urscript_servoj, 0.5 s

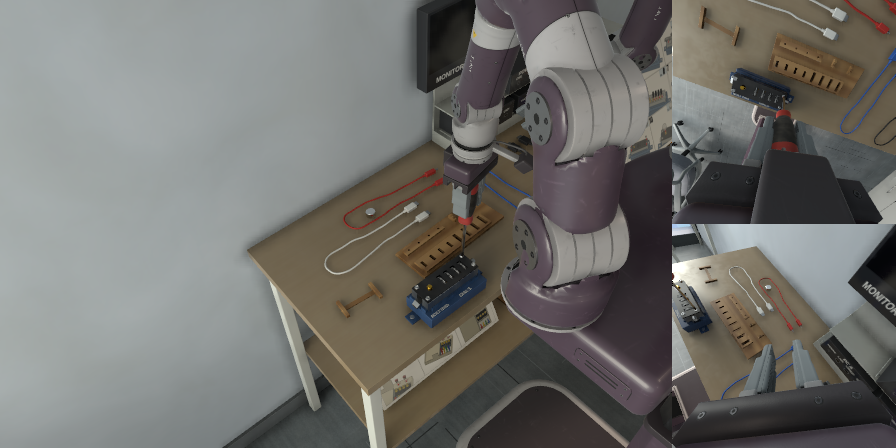R joints 27 9 55 107 98 45 -10, 408 -192 218, 52 53 -67, 84 -45 29, 26. L joints -25 12 31 119 0 17 36, 319 69 212, 1 -1 -100, 20 -98 1, 30. Torso joints 811. Base. Camera -156 618 940, 60 -34 -73, -59 -80 -11
servoj([0.4759, 0.1497, 0.9622, 1.8603, 1.7142, 0.7934, -0.1813]) # right
rq_move(184) # right
servoj([-0.4293, 0.2011, 0.5483, 2.0789, 0.0047, 0.3001, 0.6232]) # left
rq_move(174) # left
set_torso([0.811])
set_base([0.000, 0.000, 0.0000])

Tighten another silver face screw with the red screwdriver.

servoj([0.4754, 0.1497, 0.9615, 1.8603, 1.7139, 0.7930, -0.1803]) # right
servoj([-0.4281, 0.2047, 0.5551, 2.0777, 0.0055, 0.2948, -0.5792]) # left
rq_move(254) # left
